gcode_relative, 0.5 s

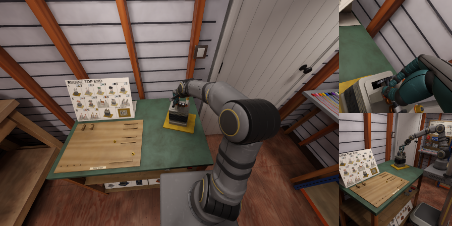R 543 82 231, 0 0 -100, 97 23 0, 0, tips 18 31 103, 13 50 105, 5 37 58. Base. Camera 17 155 746, 65 -4 -76, -6 -100 0

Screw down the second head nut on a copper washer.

G91 G1 X-0.1 Y-0.7 Z0.1
M100 (thumb) -10.2 8.4 -0.4
M100 (index) 9.7 -8.4 -0.5
